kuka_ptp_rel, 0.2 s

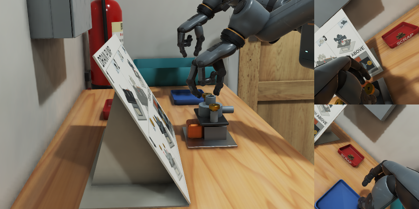R joints 71 89 -54 120 -102 72 -128, 508 -188 172, -1 0 -100, 100 0 -1, 14, tips 17 26 124, 25 67 125, 6 44 75, -13 40 66. L joints 111 77 -114 131 59 -55 90, 554 144 113, -1 0 -100, -100 -1 1, 36, tips 17 -20 123, 26 -73 125, 6 -72 124, -13 -40 67. Torso joints 516. Camera 859 1059 341, -18 -95 -27, -98 19 -2

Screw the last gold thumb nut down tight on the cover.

R: PTP_REL {A1 0.20, A2 -0.24, A3 0.02, A4 0.01, A5 -0.09, A6 0.32, A7 0.16}
R: GRIP(13.6)
L: PTP_REL {A1 0.47, A2 -8.28, A3 3.00, A4 -3.27, A5 7.56, A6 -16.66, A7 22.60}
L: GRIP(35.4)
